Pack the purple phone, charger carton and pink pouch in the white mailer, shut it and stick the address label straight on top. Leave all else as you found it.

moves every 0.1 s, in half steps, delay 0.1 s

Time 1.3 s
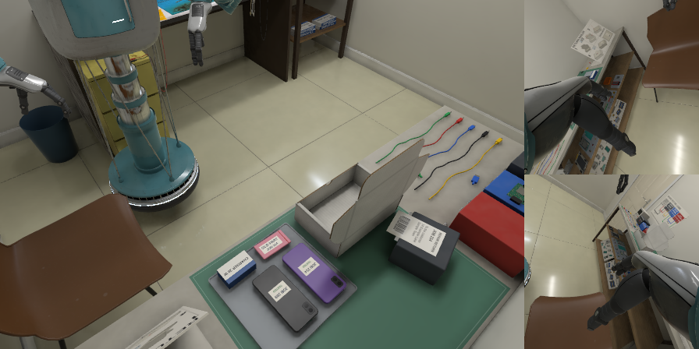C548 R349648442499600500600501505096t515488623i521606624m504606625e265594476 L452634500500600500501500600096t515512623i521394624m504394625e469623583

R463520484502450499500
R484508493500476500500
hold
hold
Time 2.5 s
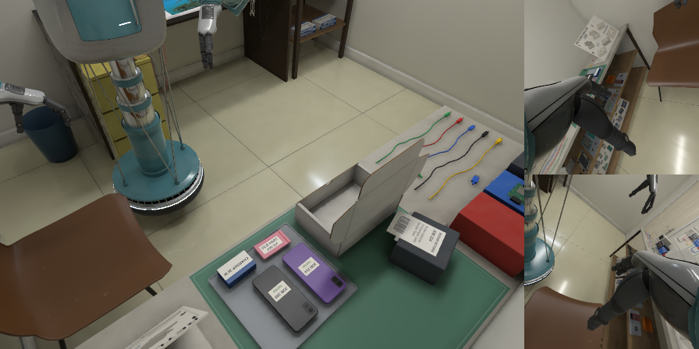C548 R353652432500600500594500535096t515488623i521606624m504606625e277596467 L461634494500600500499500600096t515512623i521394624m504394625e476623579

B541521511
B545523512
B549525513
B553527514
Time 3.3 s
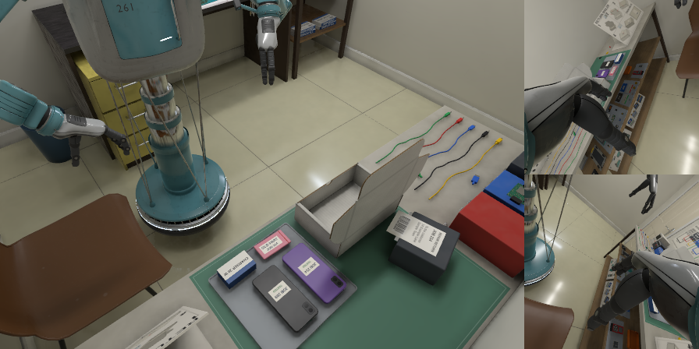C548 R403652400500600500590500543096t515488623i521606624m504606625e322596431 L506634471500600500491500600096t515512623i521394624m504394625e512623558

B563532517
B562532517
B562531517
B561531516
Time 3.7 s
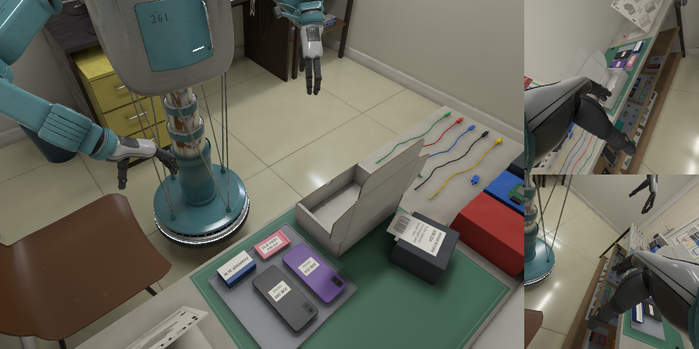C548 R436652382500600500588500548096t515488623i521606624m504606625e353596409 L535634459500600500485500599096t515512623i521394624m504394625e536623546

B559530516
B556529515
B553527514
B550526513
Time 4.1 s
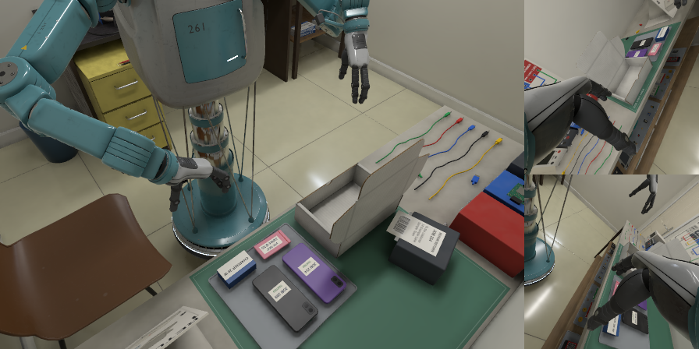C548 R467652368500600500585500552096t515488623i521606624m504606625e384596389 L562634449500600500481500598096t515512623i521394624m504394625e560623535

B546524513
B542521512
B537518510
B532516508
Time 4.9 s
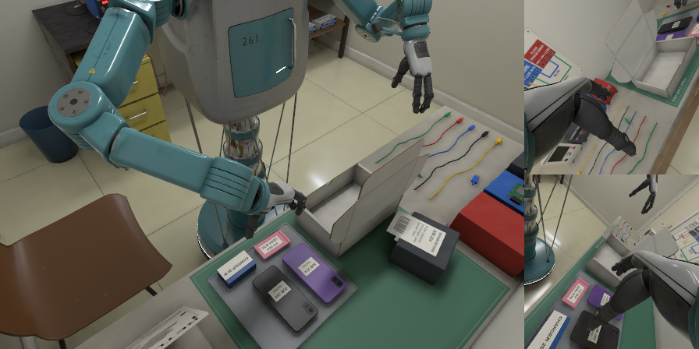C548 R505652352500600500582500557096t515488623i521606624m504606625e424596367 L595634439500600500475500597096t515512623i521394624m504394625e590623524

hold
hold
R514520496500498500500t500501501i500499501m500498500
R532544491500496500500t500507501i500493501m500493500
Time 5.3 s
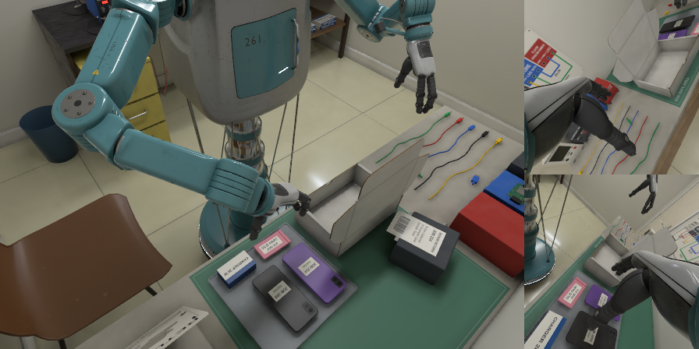C548 R507652351500600500582500557096t515488623i521606624m504606625e426596366 L596634438500600500475500597096t515512623i521394624m504394625e592623524

R544560488500494500500i500493501m500499500
R549562488500494500500t500511503i500493502m500494500
R550564487499492498500t500503500i500498500m500498500
R549564485499492498500t500503500i500497500m500495500
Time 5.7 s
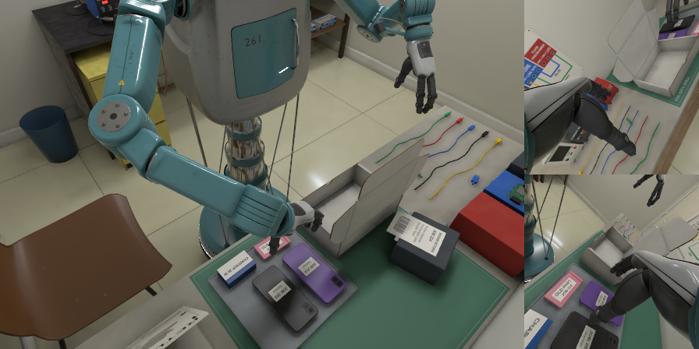C548 R516665349500600501579500561087t515497625i521598626m504601625e438602367 L596634438500600500475500597096t515512623i521394624m504394625e592623524

R546560487t500500499m500496500
R538550489498496501500t500506501i500496501m500496500
R520528495t500518501i500489501m500492500
R506508499t500501500i500499500m500499500
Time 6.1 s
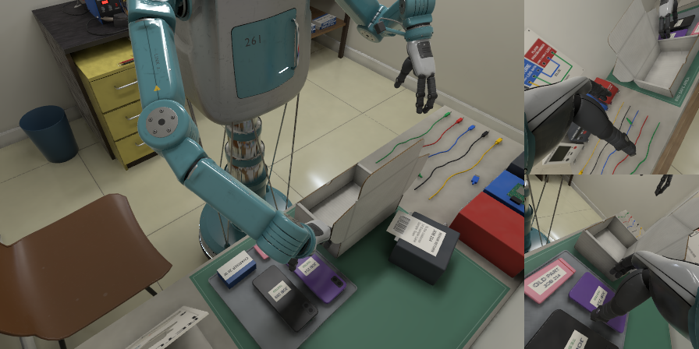C548 R525677346500600501577499564079t515501625i521594626m504596625e457607370 L596634438500600500475500597096t515512623i521394624m504394625e592623524

R501502497t500505500i500497500m500498500
Rt500489499i500507499m500503500
hold
Rt500493499
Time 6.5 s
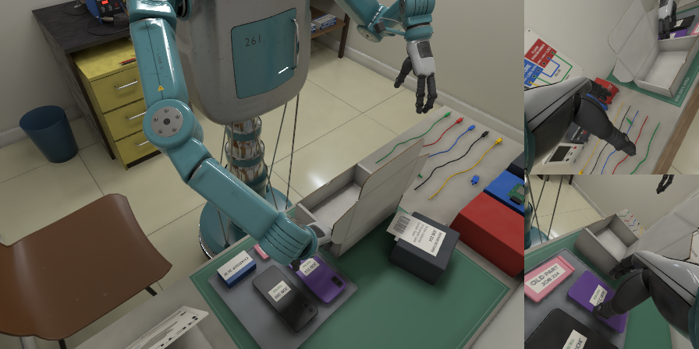C548 R526677346500600500577500564075t515503625i521592626m504594625e459607371 L596634438500600500475500597096t515512623i521394624m504394625e592623524

hold
R497510502
R495532503500498500500
R495544503
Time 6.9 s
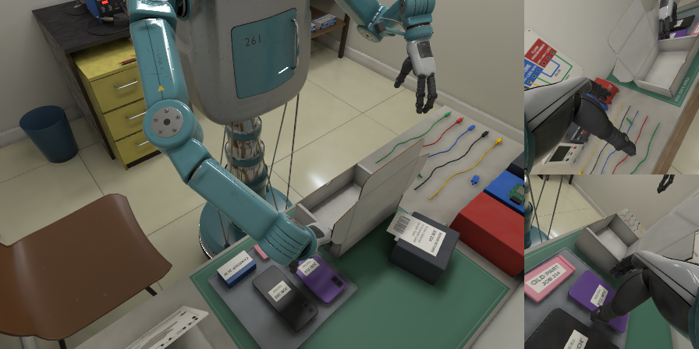C548 R525679346500600500577500564082t515499625i521595626m504595625e459607371 L596634438500600500475500597096t515512623i521394624m504394625e592623524

R497542502
R497530499
R500514500
hold
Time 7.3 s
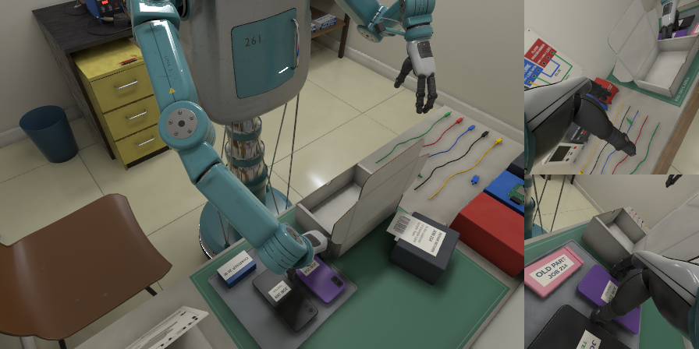C548 R524687347500600500576500565082t515499625i521595626m504595625e464610374 L596634438500600500475500597096t515512623i521394624m504394625e592623524

R500500500
Rt500504500i500496500m500495500
hold
Rt500504500m500495500
Rt500504500i500496500m500495500
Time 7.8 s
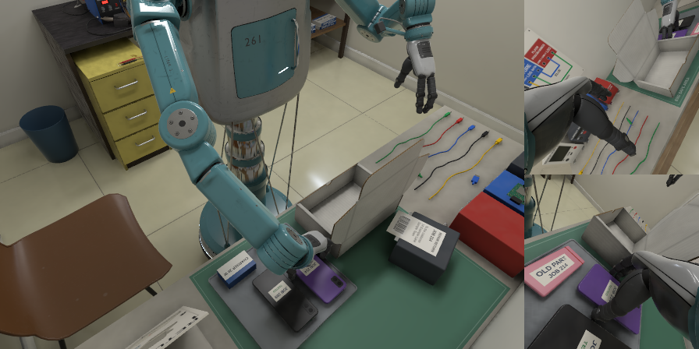C548 R524687347500600500576500565076t515502625i521592626m504592625e464610374 L596634438500600500475500597096t515512623i521394624m504394625e592623524

Rm500495500
Rt500504500i500496500m500495500
Ri500497500m499500500
Rt500499500i500496500m500501500
Rt500504500i500498500m500498500
Rt500513500i500493500m500494499
Rt501523498i500487499m500491499
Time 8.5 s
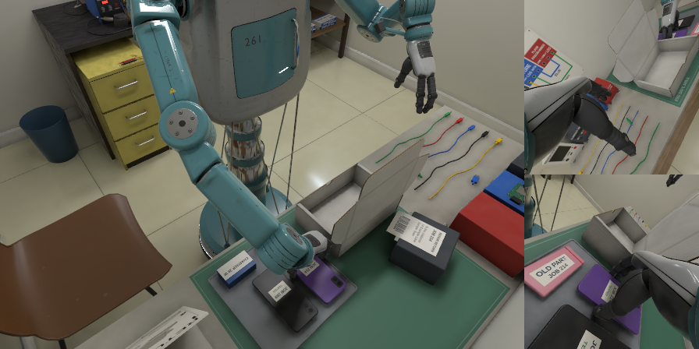C548 R524687347500600500576500565068t515505625i521587626m504588625e464610374 L596634438500600500475500597096t515512623i521394624m504394625e592623524

Rt501525498i500486499
Rt501525497i500485499m500490499
Ri499484499
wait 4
R503500498
hold
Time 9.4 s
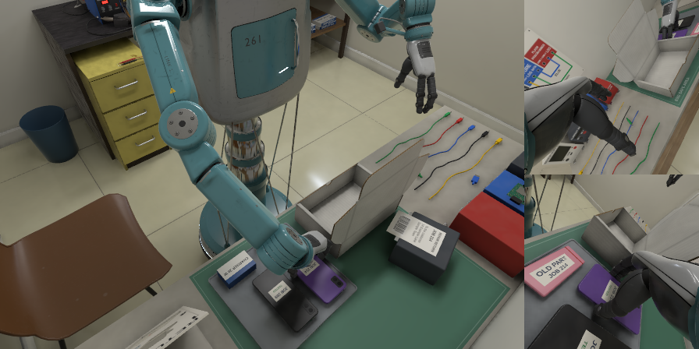C548 R524687347500600500576500565065t515507624i521586625m504587625e464610374 L596634438500600500475500597096t515512623i521394624m504394625e592623524

hold
hold
R493474504500504500500
R484450512500508500500e407490468
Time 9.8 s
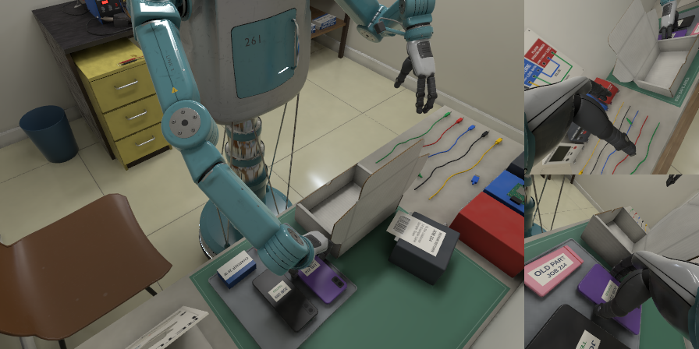C548 R525686347500600500576500565065t515507624i521586625m504587625e465610375 L596634438500600500475500597096t515512623i521394624m504394625e592623524

R468444521500518500500
R459446529500528500500
R456448535500534500500
R458448539501542497500
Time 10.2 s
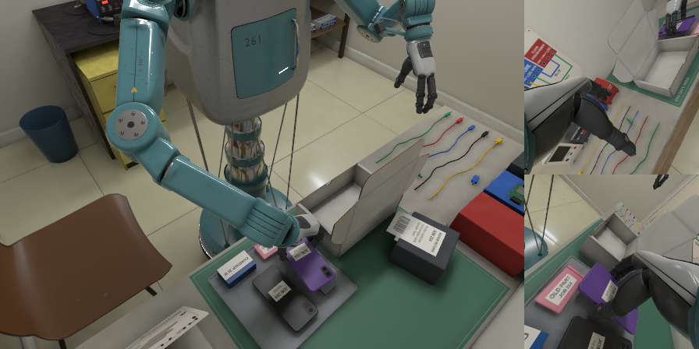C548 R518674351499600499586501551064t515507624i521586625m504587625e443607369 L596634438500600500475500597096t515512623i521394624m504394625e592623524

R466452545502548499500
R490462546502550499500
R515476545502550499500
R536486542502552499500
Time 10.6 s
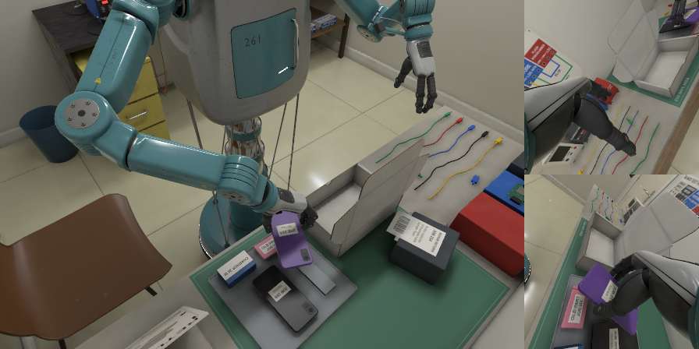C548 R513666360499600499598501518064t515507624i521586625m504587625e423602369 L596634438500600500475500597096t515512623i521394624m504394625e592623524

R546494538502552499500
R552498537502552499500
R554500538502552499500
R561500541499552498500
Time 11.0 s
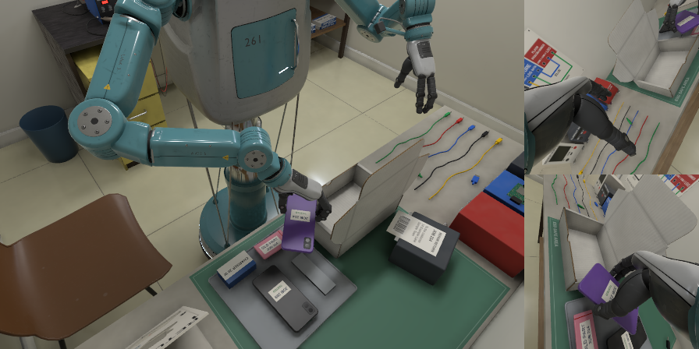C548 R523665369499600500598501480064t515507624i521586625m504587625e426606370 L596634438500600500475500597096t515512623i521394624m504394625e592623524

R566500542499552498500
R576502546500552500500e597550531
R584504548500548500500e611544539
R588506551498544501500e618538547
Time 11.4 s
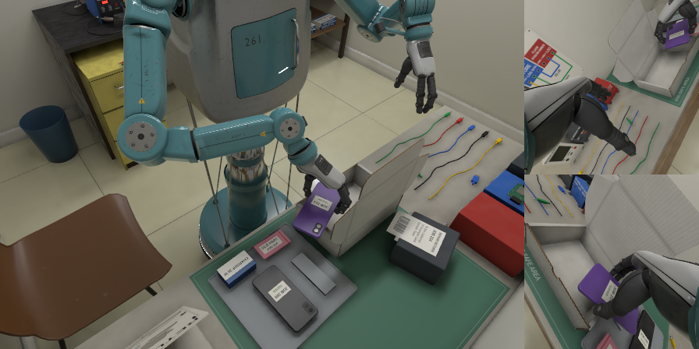C548 R538665378500600501584500445064t515507624i521586625m504587625e442617376 L596634438500600500475500597096t515512623i521394624m504394625e592623524

R588510551498540501500e616530555
R580508546498534501500e605518557
R564506539498528501500e585508550
R535502521
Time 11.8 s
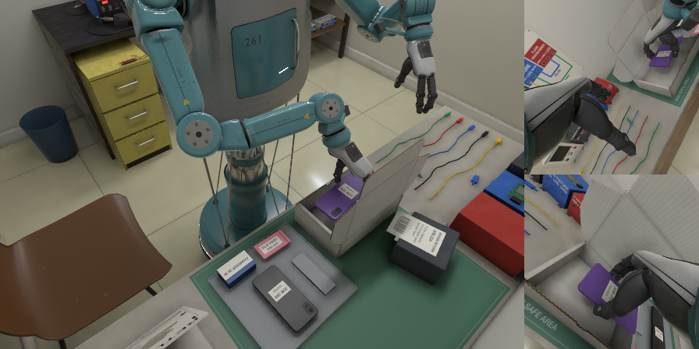C548 R556667388500600501565500424064t515507624i521586625m504587625e466624387 L596634438500600500475500597096t515512623i521394624m504394625e592623524

R511500507499504498500
hold
R500500500500500500500
R500500500
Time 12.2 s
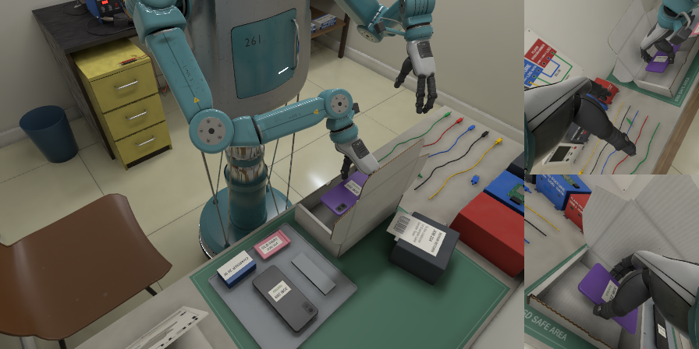C548 R559667390501600500562500421064t515507624i521586625m504587625e472624390 L596634438500600500475500597096t515512623i521394624m504394625e592623523

R502504499
R503522494t499525497i500484499
R506542490
R505556493
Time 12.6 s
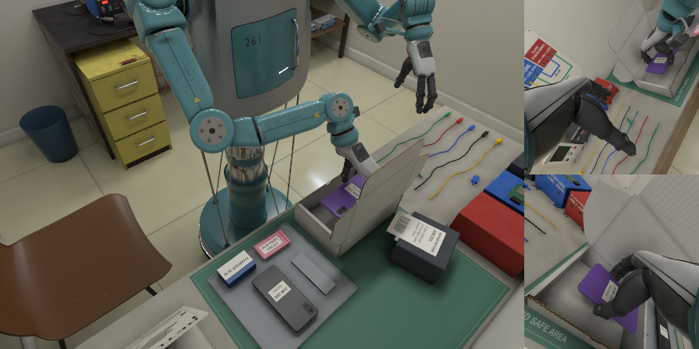C548 R559671389500600500562500421064t515507624i521586625m504587626e472624391 L596634438500600500475500597096t515512623i521394624m504394625e592623524

R502562496
R502556499
R500546500t502524497m501489498
R500534500
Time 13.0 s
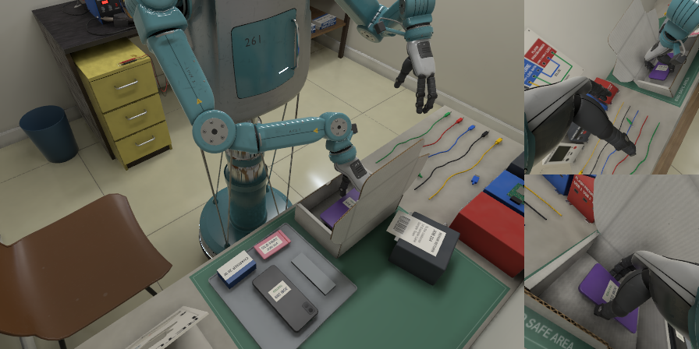C548 R560683388500600500562500421064t514507624i521586625m504587626e472627394 L596634438500600500475500597096t515512623i521394624m504394625e592623524

R500524500t501517499i500489500m500493499
R500512500t500505500i500497500m500498500
Rt499500500i500501500m499501500e502496496
Rt500499500i500502500m500502500
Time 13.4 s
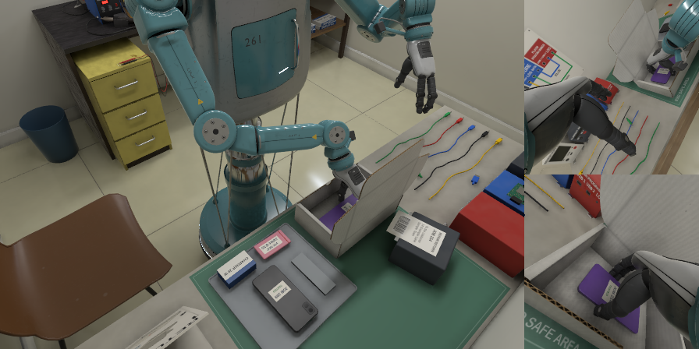C548 R560688388500600500562500421066t514506624i521587625m504587626e472629396 L596634438500600500475500597096t515512623i521394624m504394625e592623524

Rt500499500i500502500m500502500
R500500500t500498500i500502500m500502500
Rt500494500i500506500m500506500
Rt501495500i500505500m500505500
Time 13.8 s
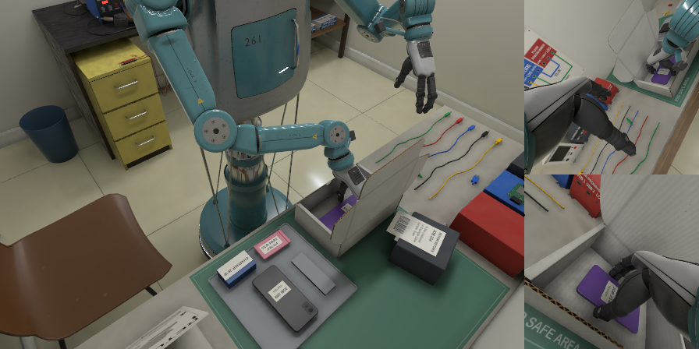C548 R560688388500600500562500421071t514504624i521589625m504590626e473628396 L596634438500600500475500597096t515512623i521394624m504394625e592623524

hold
hold
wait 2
R491486496
R482474492
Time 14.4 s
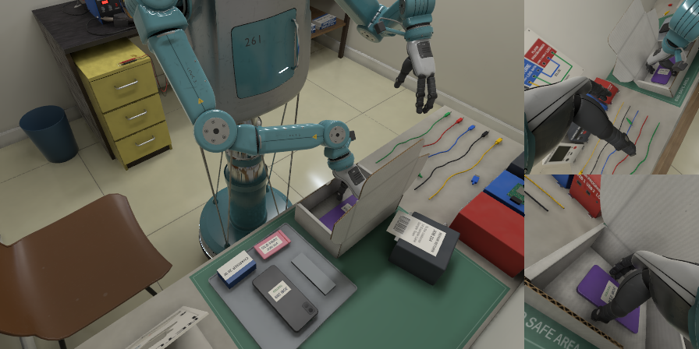C548 R560688388500600500562500421080t515500624i521594625m504594626e473628396 L596634438500600500475500597096t515512623i521394624m504394625e592623524

R473480493
R468490500
R473498509
R480500514
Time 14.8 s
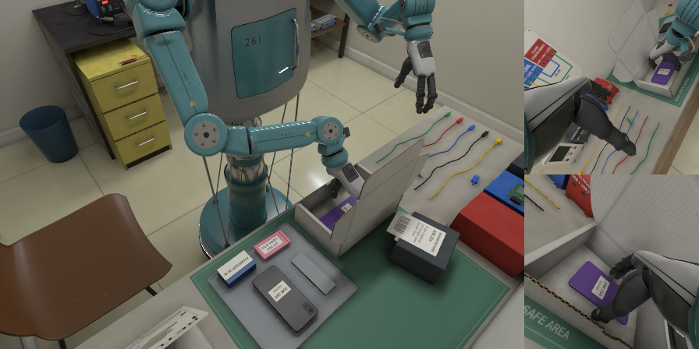C548 R555684387501600500562500421080t515500624i521594625m504594626e467628393 L596634438500600500475500597096t515512623i521394624m504394625e592623524

R484500516
R485500518
R485500518
R485502518t501499500
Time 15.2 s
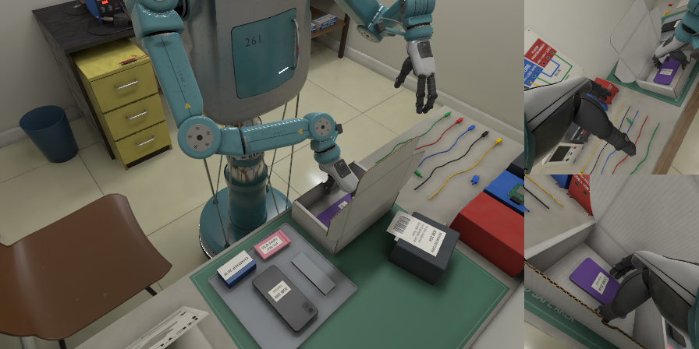C548 R551683390501600500562500421079t515500624i521594625m504594626e464630393 L596634438500600500475500597096t515512623i521394624m504394625e592623524

R485500518
R485500518
Rt500499500
hold
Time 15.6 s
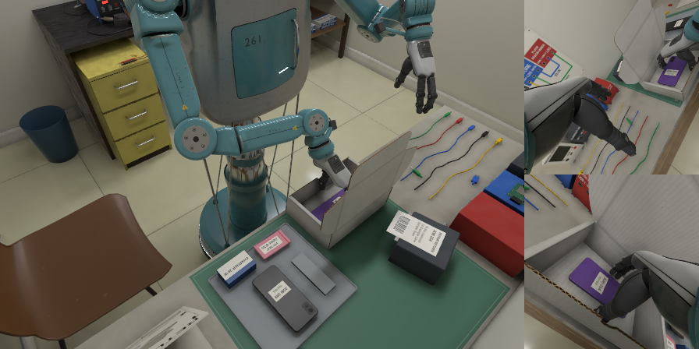C548 R548684394500600500562500421079t515500624i521594625m504594626e461631394 L596634438500600500475500597096t515512623i521394624m504394625e592623524

R500500500
Rt500499500
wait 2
R500468496e503488485
R498436489t500501500i500498500m500498500e503478473
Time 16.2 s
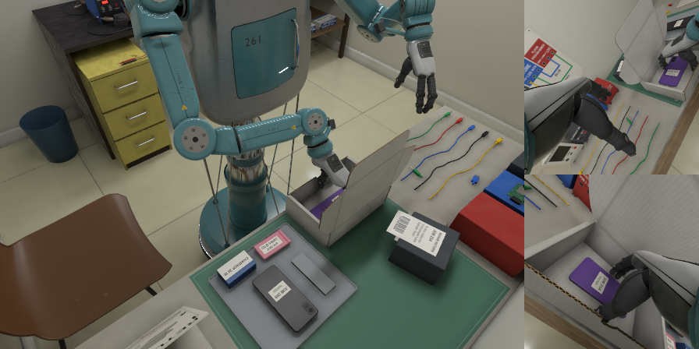C548 R547683395500600500562500421080t515499625i521594625m504594626e461632394 L596634438500600500475500597096t515512623i521394624m504394625e592623524

R490418478t500508500i500495500m500492500
R476418470t500510500m500490500
R449442456t500504500i500495500m500495500
R425474447t500503500i500495500m500497500
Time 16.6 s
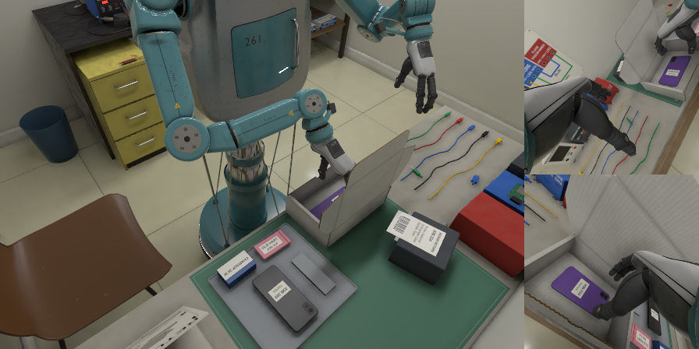C548 R544666390501600500562499421066t515507625i521589625m504586626e459627387 L596634438500600500475500597096t515512623i521394624m504394625e592623524

R413494442t500499500i500499500e407478464
R412500440t500506500i500497500m500497499e402472467
R413506438t500501500m500499500e403470476
R414512437t500503500i500497500m500498500e403466485
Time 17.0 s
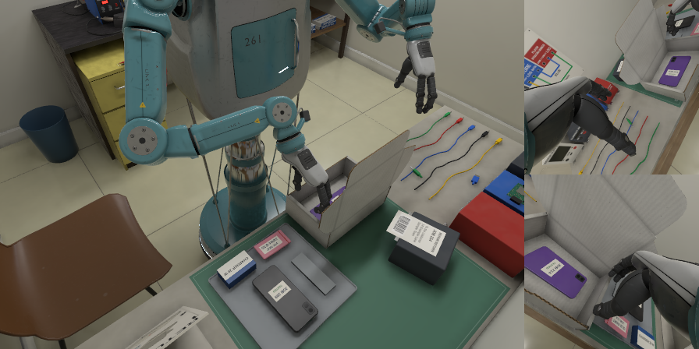C548 R525665377501600500562500421061t515509625i521586625m504584625e440622380 L596634438500600500475500597096t515512623i521394624m504394625e592623524

R418518435501498502500t499500500i500499500m500501500e408462489
R421522433e415460494
R423526432500498500500e423460499
R423526432e429456502
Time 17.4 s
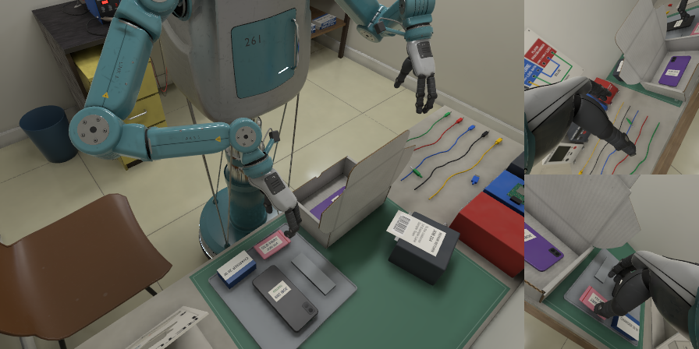C548 R507669363500600500563500422060t515510625i521584625m504584625e420614378 L596634438500600500475500597096t515512623i521394624m504394625e592623524

R423528432500498500500
R425526431
R428526436500498500500
R437522444500498500500
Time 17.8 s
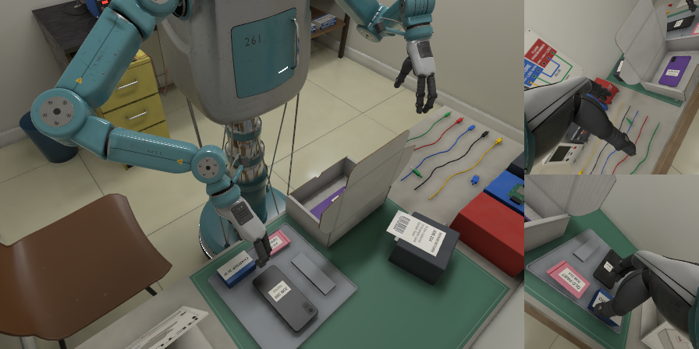C548 R491675348500600500564500423060t515510625i521584625m504585625e407605379 L596634438500600500475500597096t515512623i521394624m504394625e592623524

R462512467
hold
hold
hold
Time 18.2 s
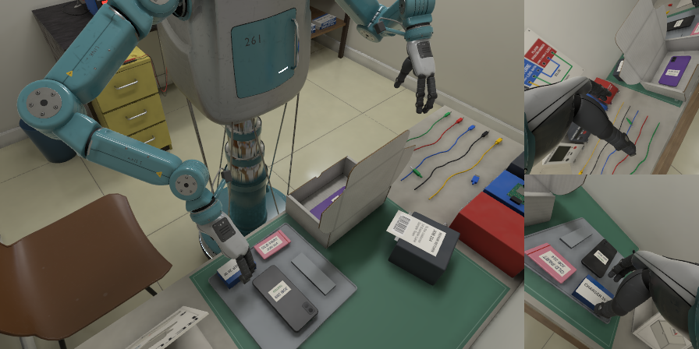C548 R484677342500600500564500424060t515510625i521584625m504585625e402601379 L596634438500600500475500597096t515512623i521394624m504394625e592623524

hold
hold
R500502500
hold
hold
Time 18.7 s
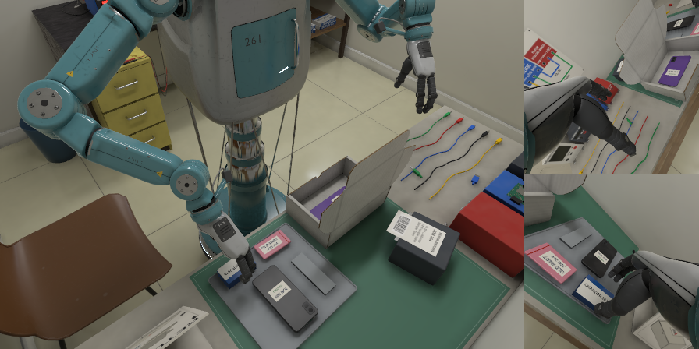C548 R484677342500600500564500423060t515510625i521584625m504585625e402601379 L596634438500600500475500597096t515512623i521394624m504394625e592623524

hold
R496520505
R492542507500502500500
R493546504
R498536501
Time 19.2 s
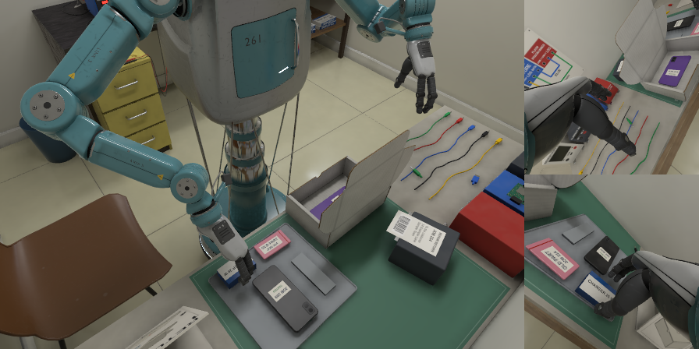C548 R483681343500600500564500423060t515510625i521584625m504585625e403604380 L596634438500600500475500597096t515512623i521394624m504394625e592623524

R500520500
hold
hold
R500500500t500502500i500497500m500497500
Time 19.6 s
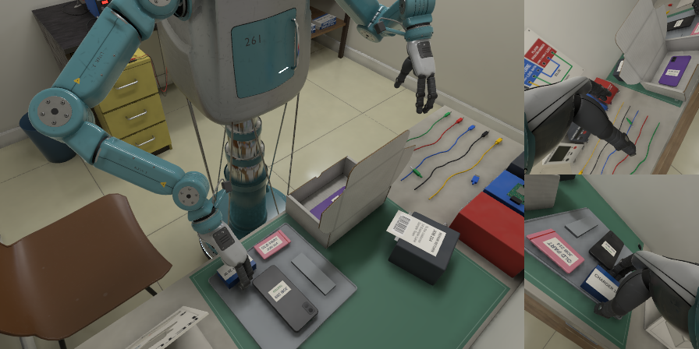C548 R483686343500600500564500423060t515510625i521584625m504585625e404606381 L596634438500600500475500597096t515512623i521394624m504394625e592623524

Rt500504500i500495500m500495500
Ri500495500m500495500
Rt500504500i500495500m500495500
Rt500504500i500495500m500495500
Rt500504500i500495500m500495500
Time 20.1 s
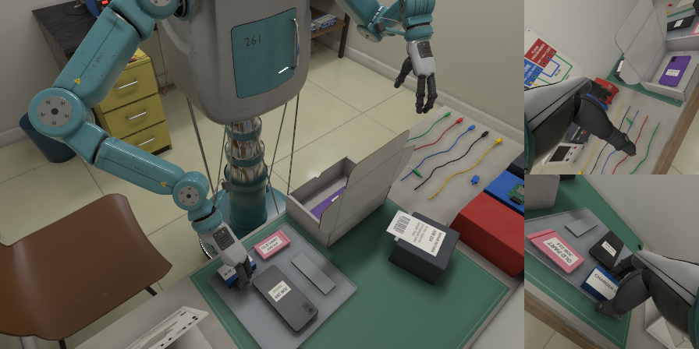C548 R483686343500600500564500423051t515513625i521579625m504579625e404606381 L596634438500600500475500597096t515512623i521394624m504394625e592623524

Rt500504500i500495500m500495500
Rt500504500i500495500m500495500
Rt500502500i500498500m500499500
Rt501508499i500496499m500499499
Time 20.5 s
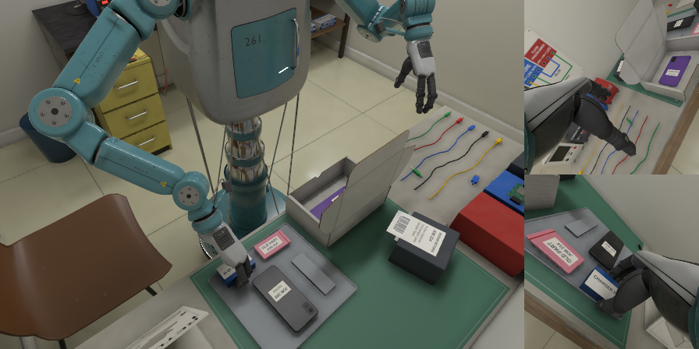C548 R483686343500600500564500423043t515516625i521574626m504575625e404606381 L596634438500600500475500597096t515512623i521394624m504394625e592623524

Rt501513498i500493499m500497499
Rt501514497i500492498
Rt501515497i500490498m500494499
hold
Rt501514498
Ri499490498
hold
R500496500
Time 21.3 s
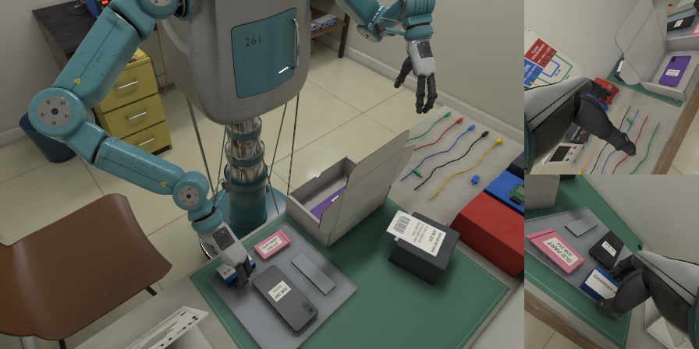C548 R483686343500600500564500423041t515518624i521574625m504574625e404606381 L596634438500600500475500597096t515512623i521394624m504394625e592623524

R504472502
R510448508
R530438527500502500500
R551440544e516500488
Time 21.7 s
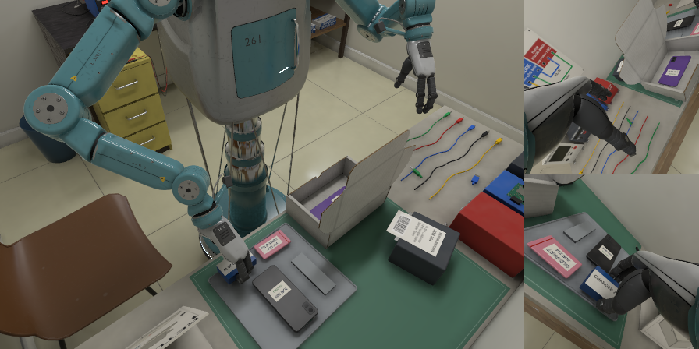C548 R484681344500600500564500423041t515518624i521573625m504574625e403604380 L596634438500600500475500597096t515512623i521394624m504394625e592623524

R564444553e531512486
R566450557e541522487
R569456559500502500500e551530489
R572464560
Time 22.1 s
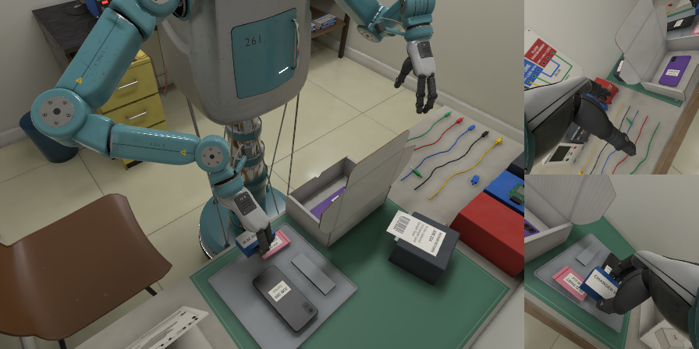C548 R496669354500600500563500422041t515518624i521573625m504574625e408606378 L596634438500600500475500597096t515512623i521394624m504394625e592623524

R577478560
R581492559
R582500556
R580504558
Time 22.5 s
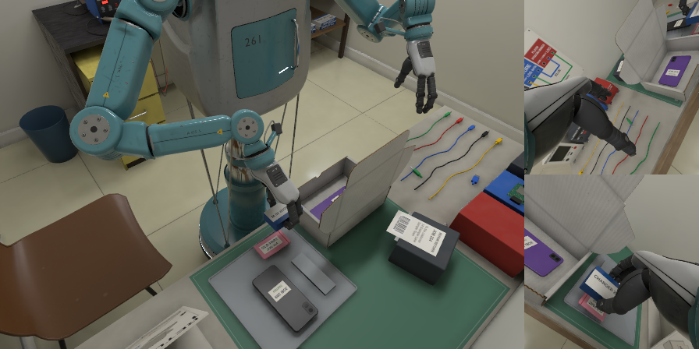C548 R513663367500600500562500422041t515518624i521573625m504574625e424615377 L596634438500600500475500597096t515512623i521394624m504394625e592623524

R581506559e591532516
R581506559e592524518
R575506553
R564506546
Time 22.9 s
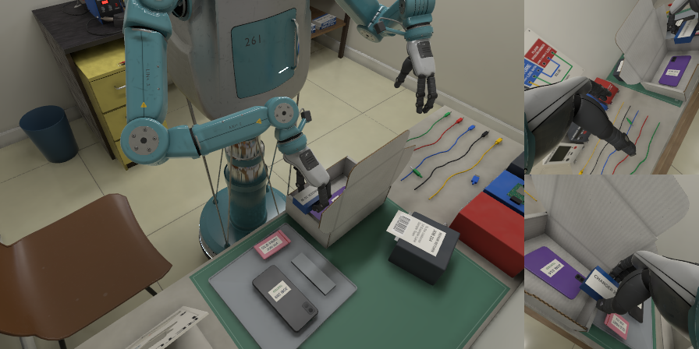C548 R530665380500600500562500422041t515518624i521573625m504574625e444623380 L596634438500600500475500597096t515512623i521394624m504394625e592623524

R538504529
hold
hold
hold
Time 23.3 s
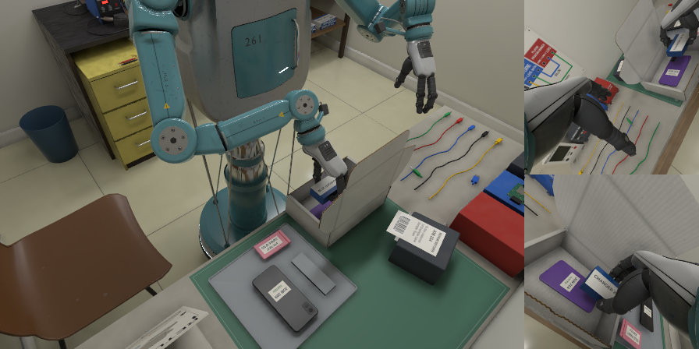C548 R539665386500600500562500422041t515518624i521573625m504574625e454625384 L596634438500600500475500597096t515512623i521394624m504394625e592623524

R503528494
R506556490
R503570494
R502568499e496514514
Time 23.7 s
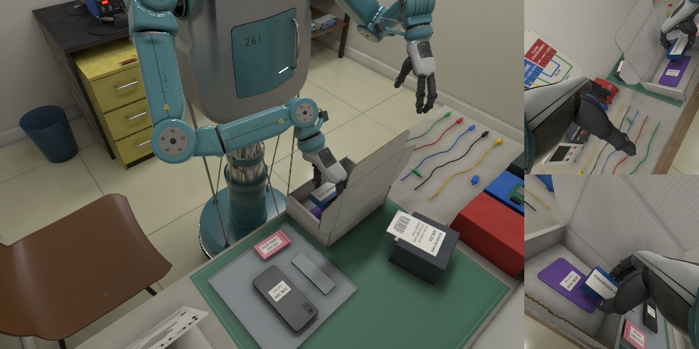C548 R540671385500600500562500422041t515518624i521573625m504574625e453627385 L596634438500600500475500597096t515512623i521394624m504394625e592623524

R498556501e497510511
R500538500t500511499i500493499m500496499
R500518500t500504500i500498500m500499500
Rt500499500i500501500m500501500
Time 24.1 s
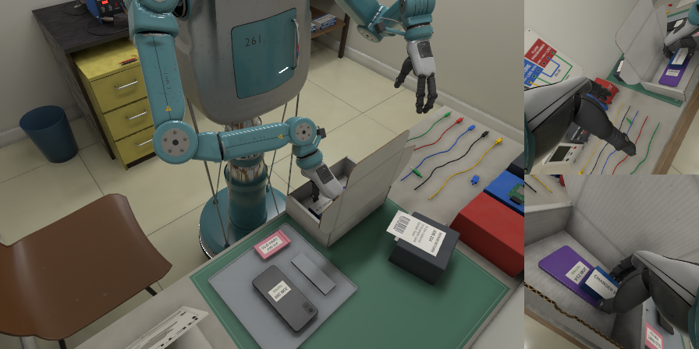C548 R540683385500600500562500422042t515517624i521573625m504574625e453629388 L596634438500600500475500597096t515512623i521394624m504394625e592623524

Rt500499500i500501500
Rt500498500i500502500m500502500
R500500500t500498500i500502500m500503500
Rt500495500i500506500m500506500
